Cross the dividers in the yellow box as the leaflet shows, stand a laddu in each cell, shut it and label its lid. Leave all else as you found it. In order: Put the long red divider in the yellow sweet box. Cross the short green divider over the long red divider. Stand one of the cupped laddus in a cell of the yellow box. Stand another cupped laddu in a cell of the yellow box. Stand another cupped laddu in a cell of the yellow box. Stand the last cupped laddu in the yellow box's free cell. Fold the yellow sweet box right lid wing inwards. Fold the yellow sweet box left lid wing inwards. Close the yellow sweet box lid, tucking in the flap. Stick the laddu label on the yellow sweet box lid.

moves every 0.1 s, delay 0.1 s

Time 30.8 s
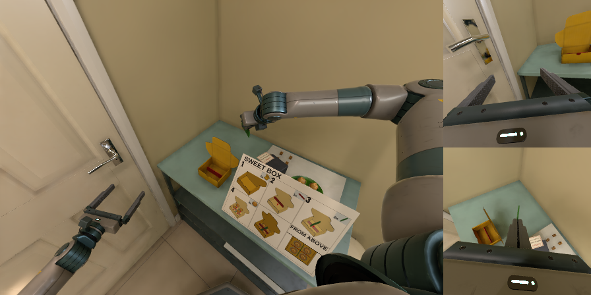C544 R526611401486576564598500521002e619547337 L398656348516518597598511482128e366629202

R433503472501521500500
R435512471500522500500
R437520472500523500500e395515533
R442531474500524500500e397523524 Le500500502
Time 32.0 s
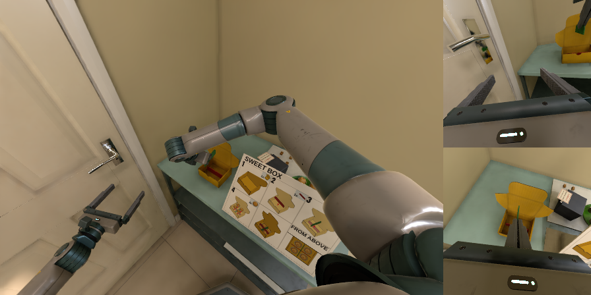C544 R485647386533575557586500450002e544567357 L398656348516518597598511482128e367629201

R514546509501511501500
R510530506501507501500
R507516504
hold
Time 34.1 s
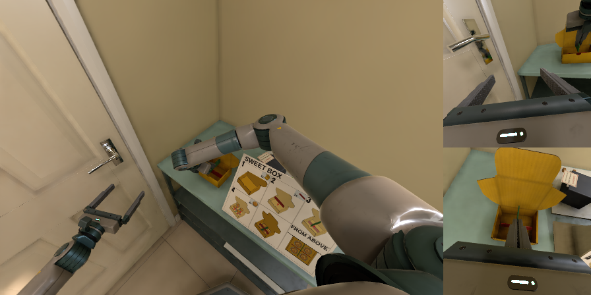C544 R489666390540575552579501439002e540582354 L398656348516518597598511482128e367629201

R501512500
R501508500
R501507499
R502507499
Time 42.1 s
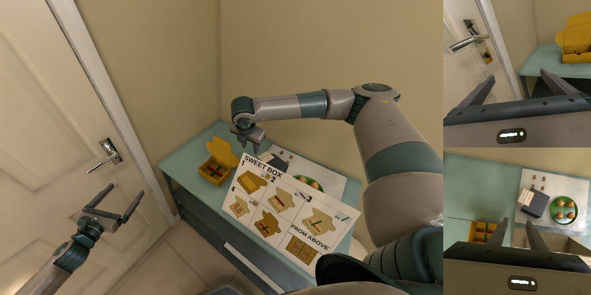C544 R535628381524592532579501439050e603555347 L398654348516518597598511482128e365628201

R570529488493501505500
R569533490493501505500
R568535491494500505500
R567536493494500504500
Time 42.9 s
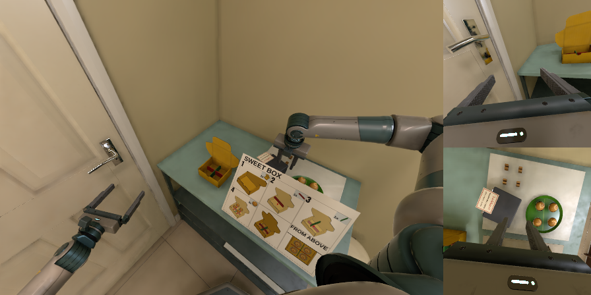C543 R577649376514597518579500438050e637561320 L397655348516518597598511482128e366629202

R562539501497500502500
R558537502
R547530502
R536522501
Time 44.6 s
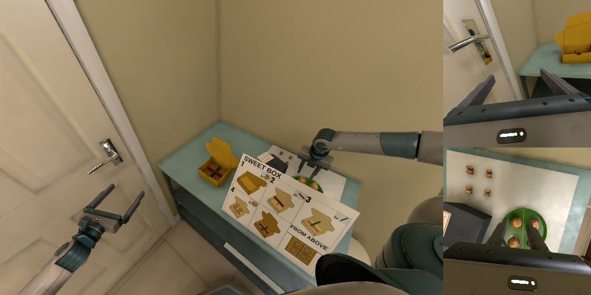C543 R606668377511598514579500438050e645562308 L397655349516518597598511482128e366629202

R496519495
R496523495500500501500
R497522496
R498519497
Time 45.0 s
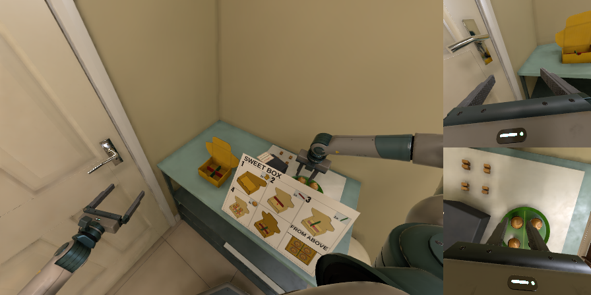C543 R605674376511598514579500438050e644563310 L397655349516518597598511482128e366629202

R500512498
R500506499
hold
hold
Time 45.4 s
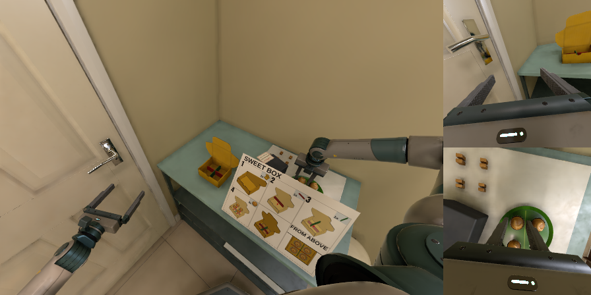C543 R605678375510599514579500438050e643565311 L397655349516518597598511482128e366629202

hold
R499499499500500500497
R499499499500500500496
R499499499500500500497
hold
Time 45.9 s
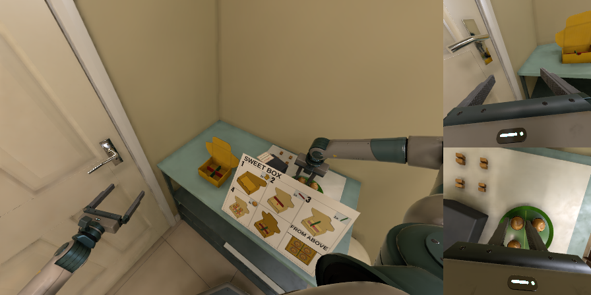C543 R605678375510599514579500438046e643565311 L397655349516518597598511482128e366629202

R500498499500500499497
hold
R500498499500500500497
hold
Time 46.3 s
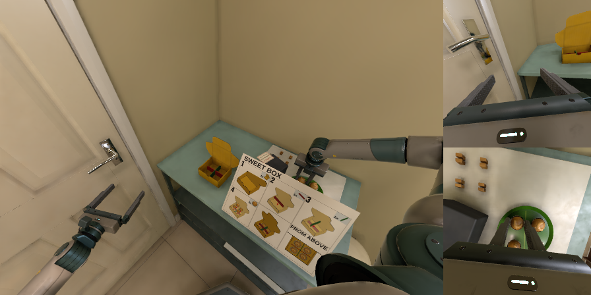C543 R605678375511599514579500438041e643565311 L397655349516518597598511482128e366629202

R500499499500500500497
hold
R500499499500500500497
hold
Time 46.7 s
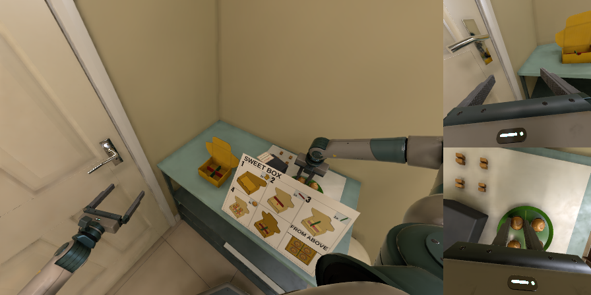C543 R605678375511599513579500438035e643565311 L397655349516518597598511482128e366629202

hold
hold
R499490499
R498480500
R493467502
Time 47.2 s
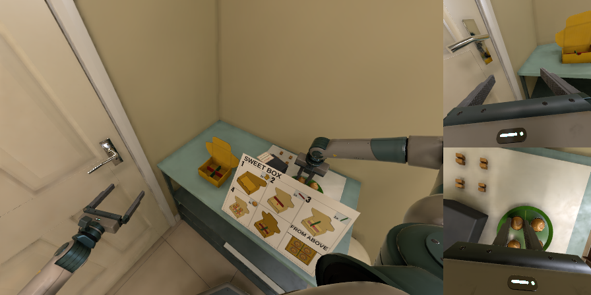C544 R605677375510599513579500438034e643565311 L397655349516518597598511482128e366629202

R486458504
R475449506
R463444508
R453442507e488489519
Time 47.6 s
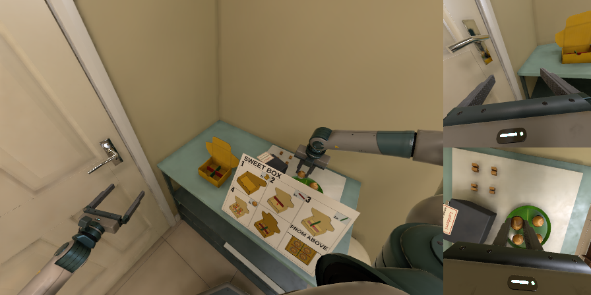C543 R600665377510599514579500438034e644562310 L397655349516518597598511482128e366629202

R446444505e483489525
R441447503
R437452501
R434456500
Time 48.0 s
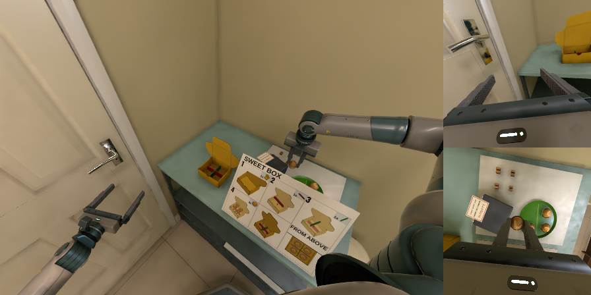C543 R584648379510599514579500438034e640559316 L397656349516518597598511482128e366629202

R432461498
R429465498e460492542
R427470497
R425474498
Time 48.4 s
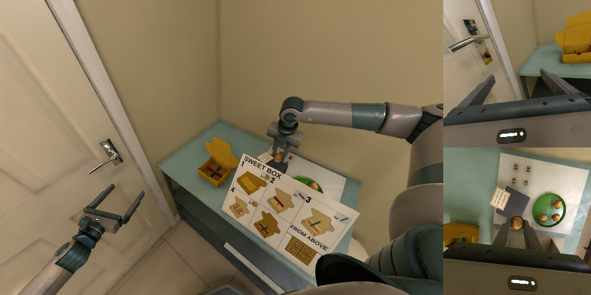C544 R562636379510599514579500438034e630557327 L397656348516518597598511482128e366629202

R424479499
R423485500
R422490502e433497541
R421497503
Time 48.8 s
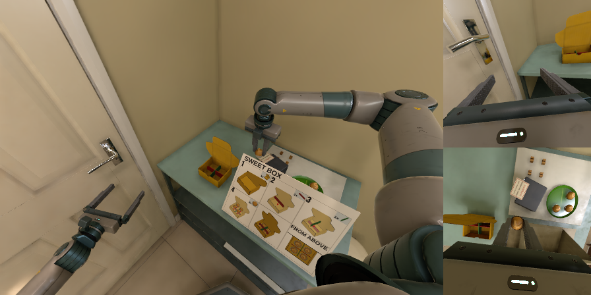C544 R539630379511599513579500438034e614556341 L398655348516518597598511482128e366629202

R422504506
R425513510
R428522514
R434532520
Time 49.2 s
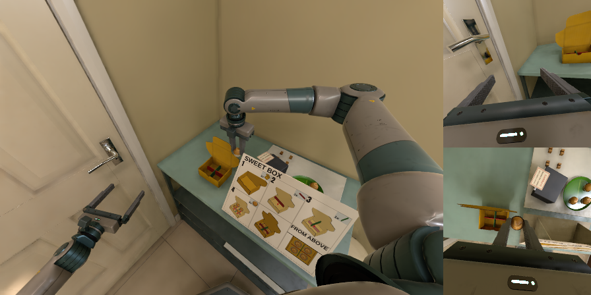C544 R515631382511599513579499438034e593556352 L398655348516518597598511482128e366629201

R441540524
R450548529
R459553533e446529504
R470557535e451530501
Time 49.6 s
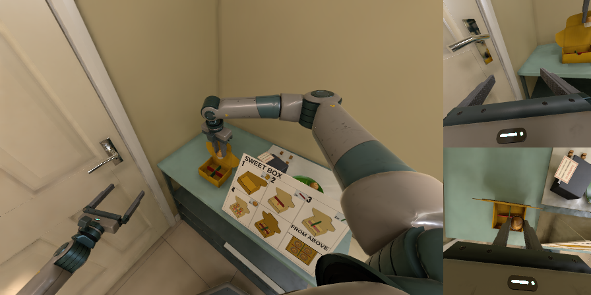C544 R497644389511599512579499438034e572563357 L398655348516518597598511482128e366629201

R479556535
R488548530
R494536523
R498522515
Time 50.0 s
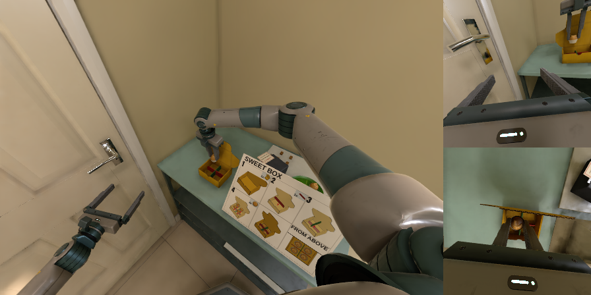C544 R490661400511599512579499438034e558572357 L398656348516518597598511482128e367629201

hold
hold
hold
hold
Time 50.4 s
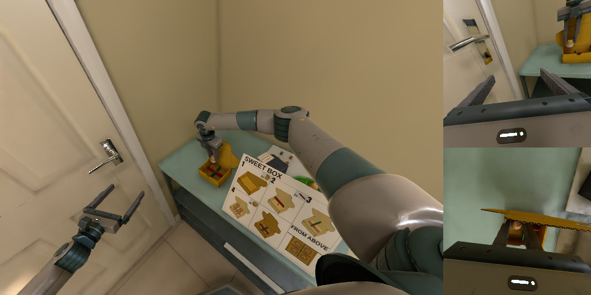C544 R489665403511599513579500438034e555576356 L398656348516518597598511482128e367629201

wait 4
R502499499
hold
hold
hold
R501507499
R501515499
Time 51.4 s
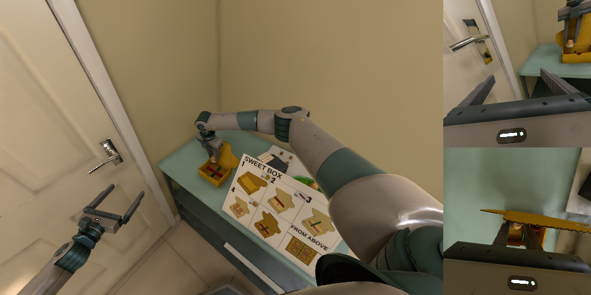C544 R489665403510599513579500438034e556576356 L398656348516518597598511482128e367629201

R501526499
R500531499
R500532499
R500529499
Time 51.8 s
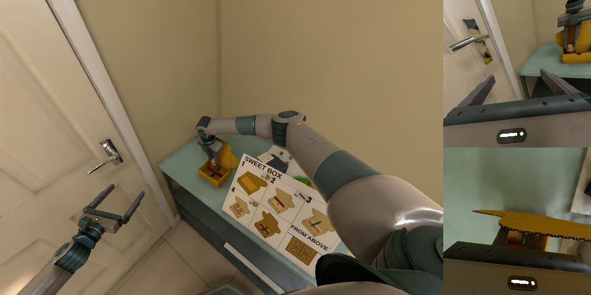C544 R489673403511599513579500438034e554579355 L398656348516518597598511482128e367629201

R500524500
R501519499
R501512500
R501505499501500500504
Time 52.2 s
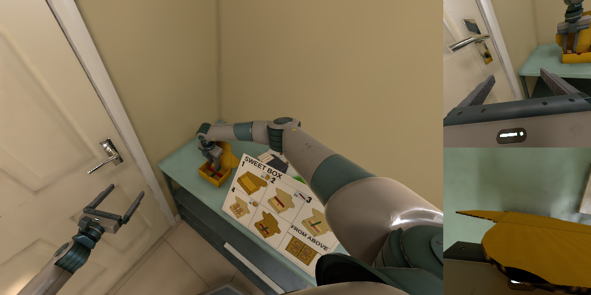C544 R489681403511599513579500438034e552584354 L398656348516518597598511482128e367629201

hold
hold
hold
hold
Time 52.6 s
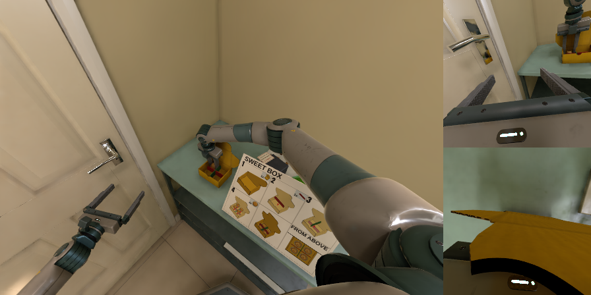C544 R489682403511598514579500438038e551585354 L398656348516518597598511482128e367629201

R501491499
R501481499
R501470500
R501461499
R501451496
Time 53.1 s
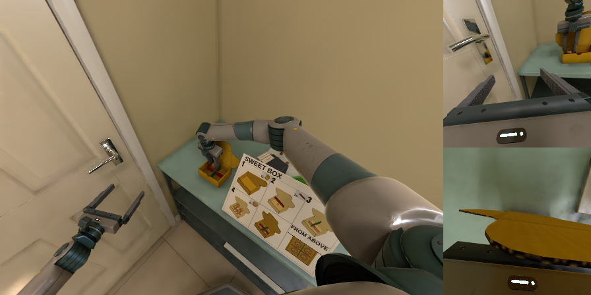C544 R489678403511598514579500438038e553583354 L398656348516518597598511482128e367629201

R501443492
R502436486
R506433480
R514433474e527461505
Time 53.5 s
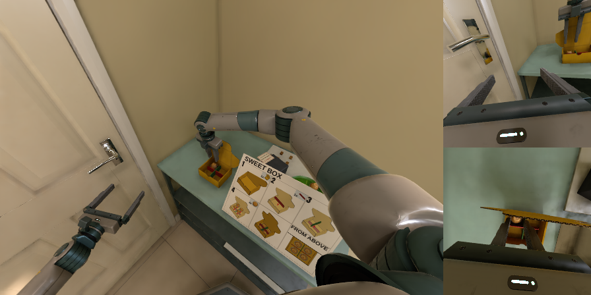C544 R489662401510598514579501438038e557574356 L398656348516518597598511482128e367629201

R524436471499500500512
R536443470
R547451470
R557461471
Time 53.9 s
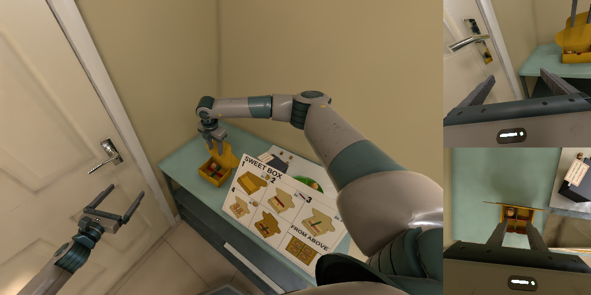C544 R495642393510598515579501439050e568563357 L398655348516518597598511482128e367629201

R563470472
R568481473
R571489474
R572497475
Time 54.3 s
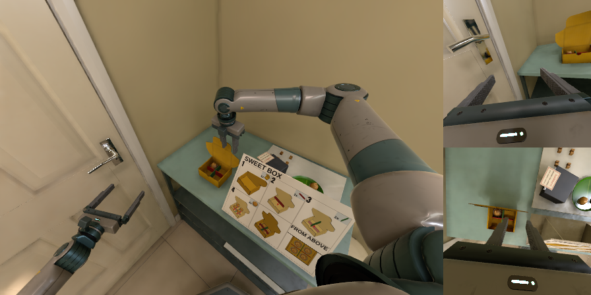C544 R512631385510598515579501439050e587557354 L398655348516518597598511482128e366629201

R573503477
R572510478e563500466
R572515479
R571519480
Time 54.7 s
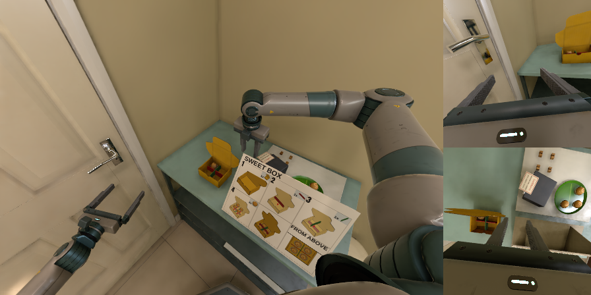C544 R534631378510598514579501439050e608557344 L398655348516518597598511482128e366629201

R569523480
R568527480
R566531481
R564534482
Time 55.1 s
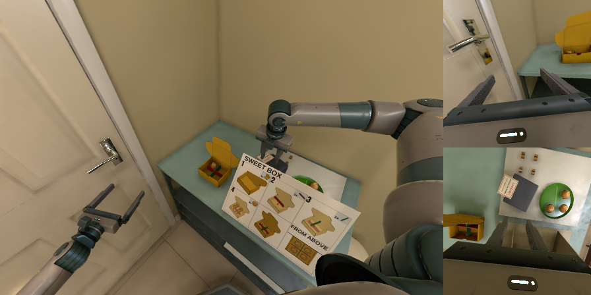C544 R555638372510599514579500439050e626558331 L398655348516518597598511482128e366629202

R562537482
R560540482
R558543483e528501463
R554544484
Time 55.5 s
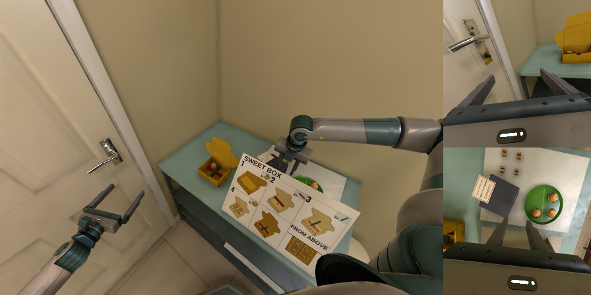C543 R575649367510599513579500438050e639560317 L397655349516518597598511482128e366629202

R548544485
R538537487
R527528490
R516517494
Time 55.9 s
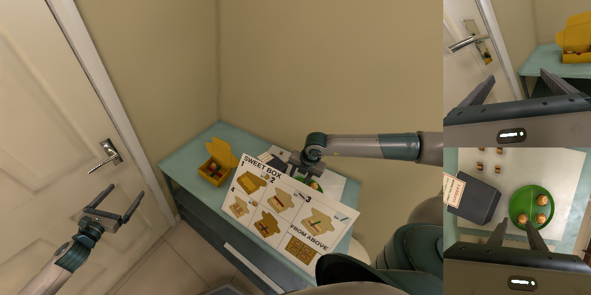C543 R590663362510599513579500439050e645561308 L397655349516518597598511482128e366629202

hold
hold
hold
hold
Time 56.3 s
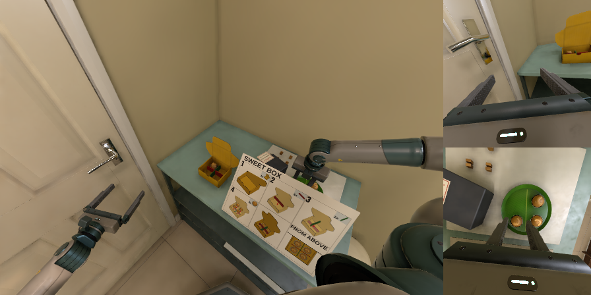C543 R594668361510599514579500438050e646561306 L397655349516518597598511482128e366629202

hold
hold
hold
R498499499
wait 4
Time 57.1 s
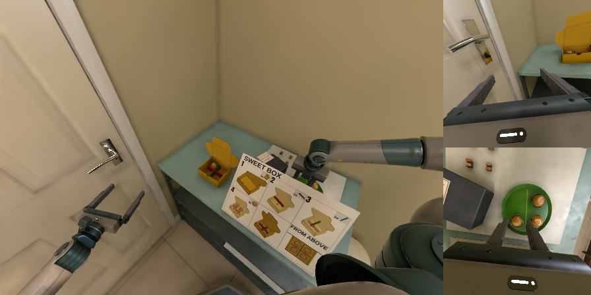C543 R594668361510599514579500438050e646562306 L397655349516518597598511482128e366629202

R499505498
R499512498
R499519498
R499522499
R499522499
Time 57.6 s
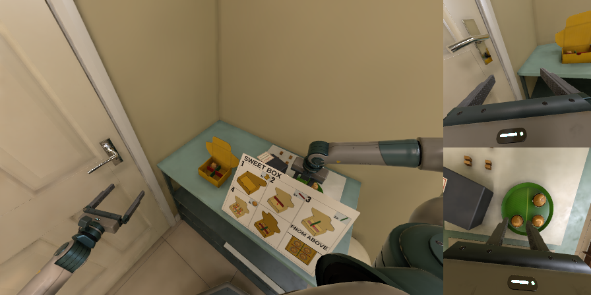C543 R594671361510599513579500438050e645563307 L397655349516518597598511482128e366629202

R499519499
hold
R500506499
hold
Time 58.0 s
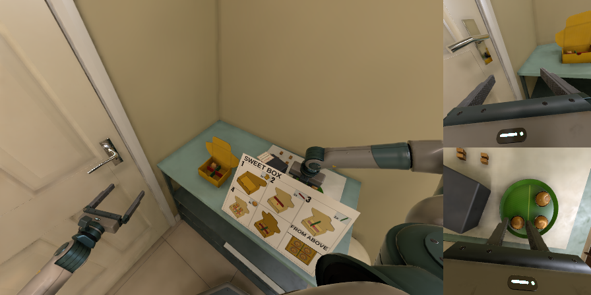C543 R593677361510599513579500438050e644565309 L397655349516518597598511482128e366629202

hold
hold
R500499499500500500497
R499499499500500500496
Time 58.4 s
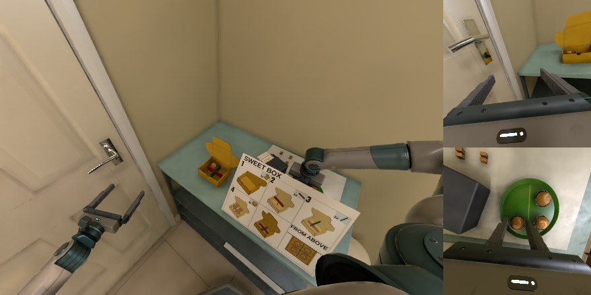C543 R593678361510599514579500438050e644565309 L397655349516518597598511482128e366629202

R499499499500500500497
hold
R500499499500500500497
hold
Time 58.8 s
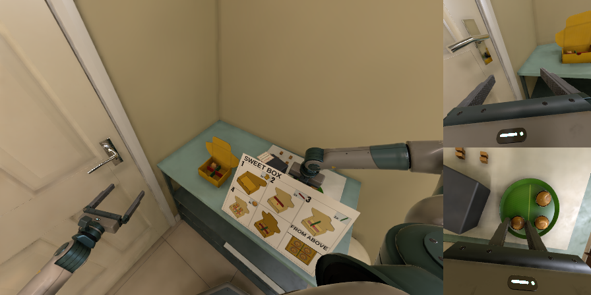C543 R593678361510599513579500438041e644565309 L397655349516518597598511482128e366629202

R500499499501500500497
hold
R500499499500500500497
R500499499500500500500
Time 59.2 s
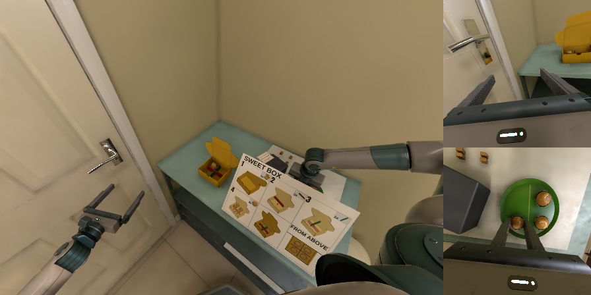C543 R593678361510598514579500438035e644565309 L397655349516518597598511482128e366629202

R500499499500500500497
hold
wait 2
R500490499
R499481500
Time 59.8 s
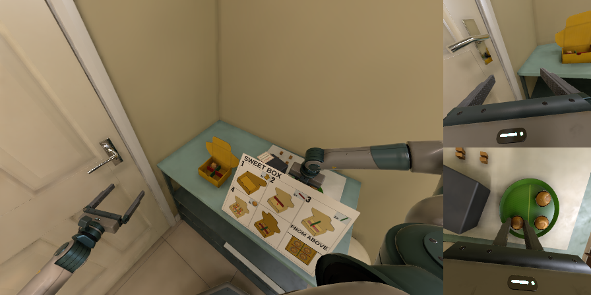C543 R593678361510599514579500438034e644565309 L397655349516518597598511482128e366629202

R495468505
R489460510
R479451517
R471445522e489489518
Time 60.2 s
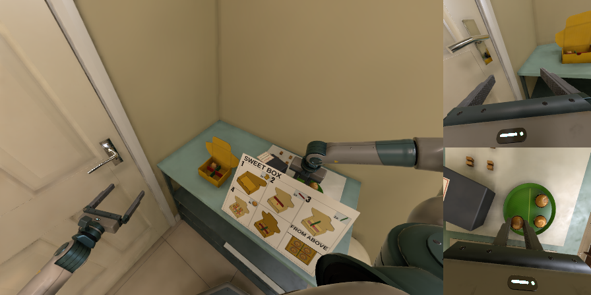C543 R592669363510598514579501438034e645563308 L397655349516518597598511482128e366629202

R463442525
R457442525
R452445522
R447448520
